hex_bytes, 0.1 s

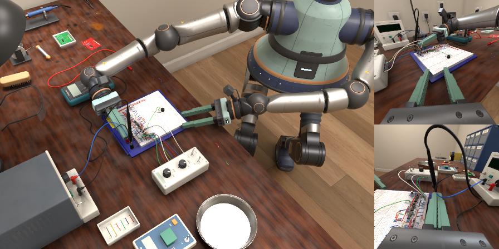R -163 775 602, 55 25 -80, -83 0 -56, 1. L 16 797 682, -96 28 -5, -6 0 100, 36. Camera 817, 2 77 64, 100 -2 0

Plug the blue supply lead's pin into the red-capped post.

8017FB8038097FA807DE08008008008008008008CF
